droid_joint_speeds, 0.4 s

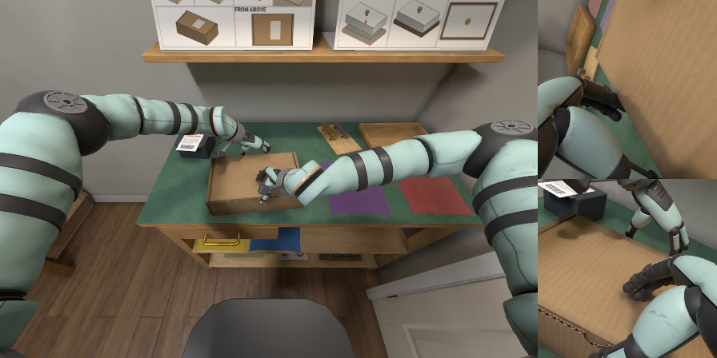R joints 90 47 -91 122 50 -64 138, 454 23 105, -4 47 -88, 99 10 0, 67, tips 13 0 105, 18 79 106, 4 80 105. L joints 102 37 -113 67 -36 28 94, 636 50 75, 32 2 -95, -7 100 0, 73, tips 13 4 104, 18 -82 105, 3 -82 105. Torso joints 221. Base. Head 0 43. Camera 155 0 537, 62 0 -79, 0 -100 0

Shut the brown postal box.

[0.00, 0.00, 0.00, 0.00, 0.00, 0.00, 0.00, 0.18, 0.000, 0.000, 0.000, 0.000, 0.000, 0.000, -0.002, -0.002, -0.001, 0.06, 0.08, 0.01, 0.03, 0.01, 0.04, 0.00, 0.10, 0.000, 0.000, 0.000, -0.003, 0.000, -0.001, 0.000, 0.003, 0.000, 0.000, 0.000, 0.000, 0.000, 0.00, 0.00]
